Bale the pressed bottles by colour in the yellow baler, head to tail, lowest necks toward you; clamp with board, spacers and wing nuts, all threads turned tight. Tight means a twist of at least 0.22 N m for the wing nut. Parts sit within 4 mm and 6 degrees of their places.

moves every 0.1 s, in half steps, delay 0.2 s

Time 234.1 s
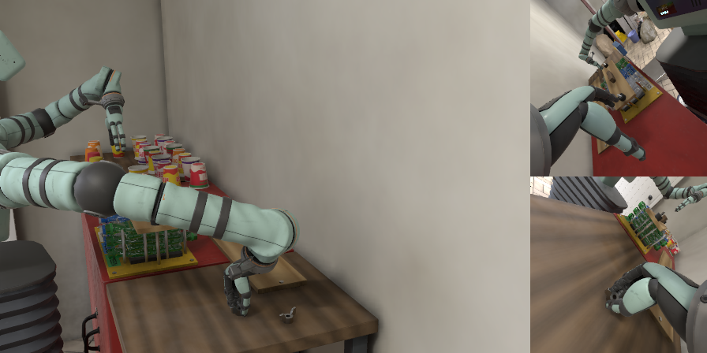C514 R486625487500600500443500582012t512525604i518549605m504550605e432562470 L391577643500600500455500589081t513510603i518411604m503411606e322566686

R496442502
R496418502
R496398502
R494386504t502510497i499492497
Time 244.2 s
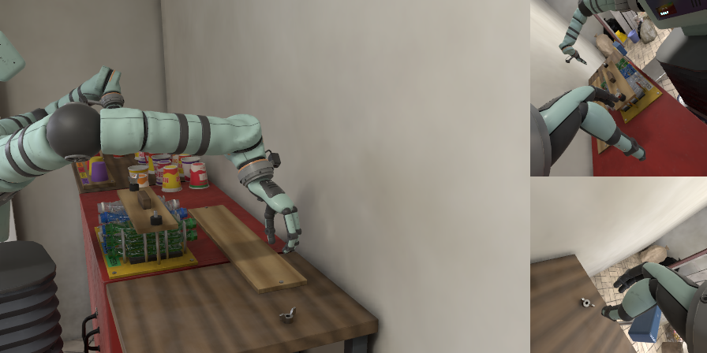C514 R508600480499600500566501425037t512515605i517564605m503564605e424539468 L391577643500600500455500589081t513510603i518411604m503411606e322566686

R498556498
R496532500
R496514500
hold
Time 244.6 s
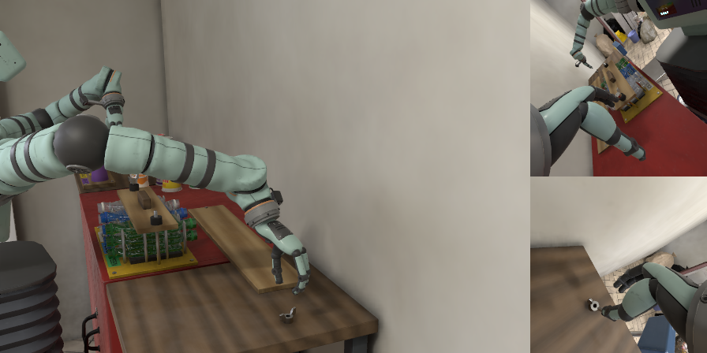C514 R509611479500600500568500427037t512515605i517564605m503564605e426543469 L391577643500600500455500589081t513510603i518411604m503411606e322566686

hold
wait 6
R496494502
hold
hold
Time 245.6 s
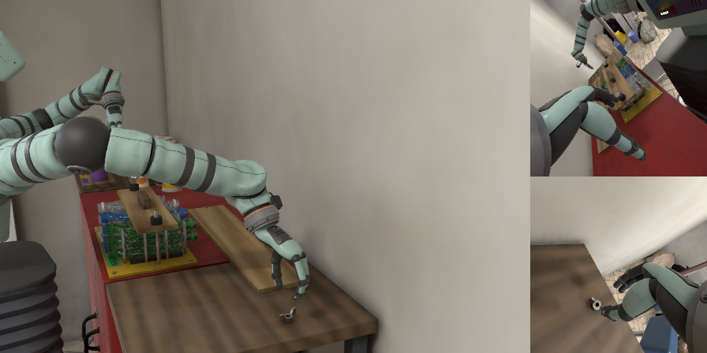C514 R509611479501600500568500427037t512515605i517564605m503564605e426543469 L391577643500600500455500589081t513510603i518411604m503411606e322566686

hold
R496510502500498500500
R496524502
R496542500500496500500
R494554500500494500500
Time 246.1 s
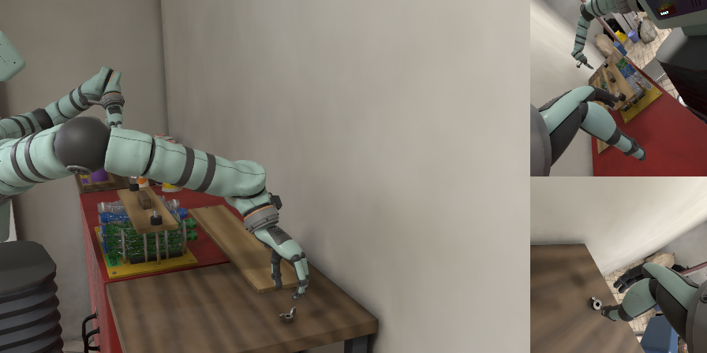C514 R509613480500600500569500427037t512515605i517564605m503564605e427544469 L391577643500600500455500589081t513510603i518411604m503411606e322566686

R494546502
R496530502
R498512500
hold
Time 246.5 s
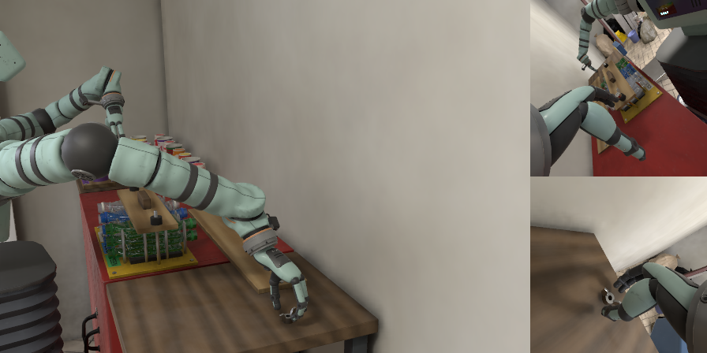C514 R508625480500600500570500429037t512515605i517564605m503564605e429546471 L391577643500600500455500589081t513510603i518411604m503411606e322566686

R496496500
hold
Rt500504500i500497500m500497500
Rt500507500i500495500m500494500
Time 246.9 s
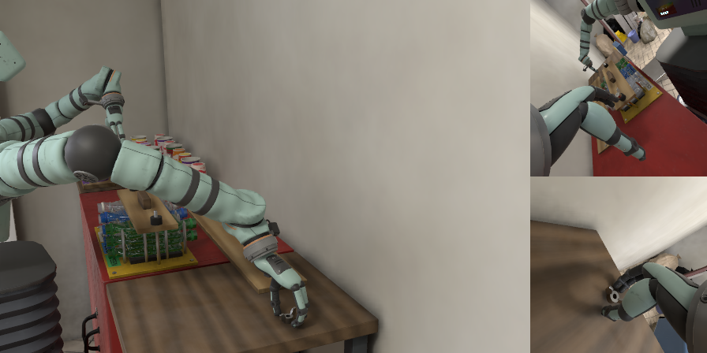C514 R508625480500600500571500429037t512515605i517564605m503564605e429547471 L391577643500600500455500589081t513510603i518411604m503411606e322566686

Ri500495500
Rt500506500i500495500m500494500
Rt500505500i500495500m500494500
Rt500505500i500495500m500494500
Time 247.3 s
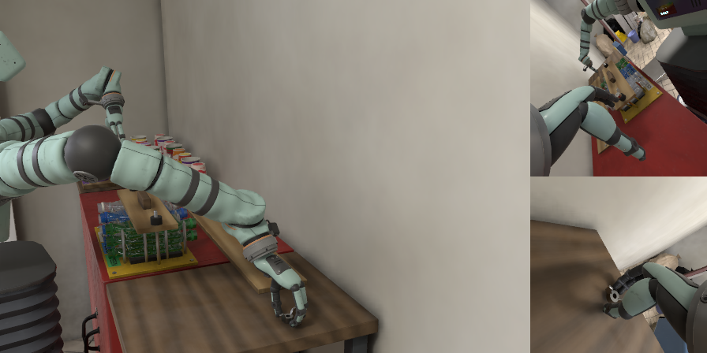C514 R508625480500600500571500429025t513521605i517558605m503558606e429547471 L391577643500600500455500589081t513510603i518411604m503411606e322566686

Rt500505500i500495500m500494500
Rt500505500i500495500m500494500
Ri500495500m500494500
Rt500504499i500498499m500499499
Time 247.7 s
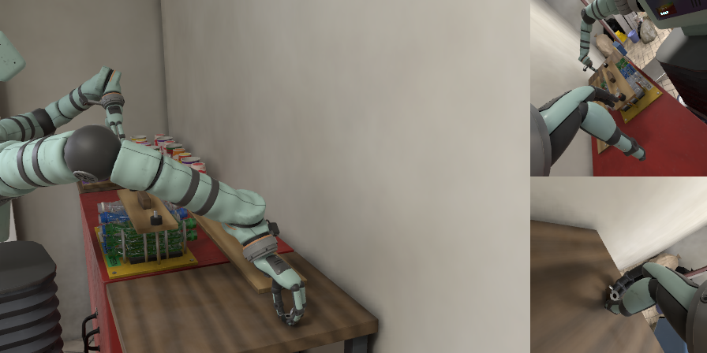C514 R508625480500600500571500429015t513525605i517554606m503552606e429547471 L391577643500600500455500589081t513510603i518411604m503411606e322566686

Rt501508497i500497498m500498498
Rt501513496i500495498m500498498
Ri500494498m501496498
Ri500493498
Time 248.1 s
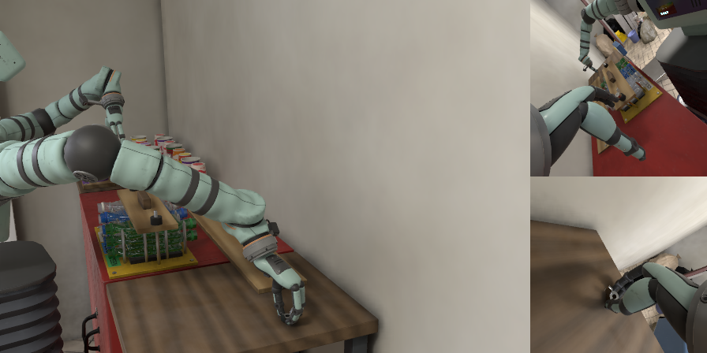C514 R508625480500600500570500429012t513527605i518553605m503551606e429547471 L391577643500600500455500589081t513510603i518411604m503411606e322566686

hold
Rt500507498i499495499
hold
R498494502
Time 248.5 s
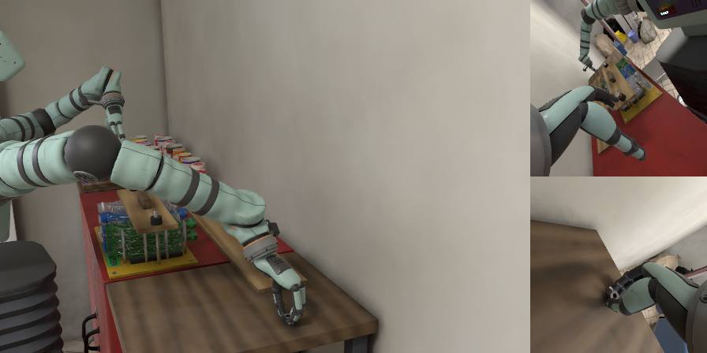C514 R508625480500600500571500429012t513527605i518552605m504551606e429547471 L391577643500600500455500589081t513510603i518411604m503411606e322566686

R498484502
R496468500
R496444500e487494485
R496422500
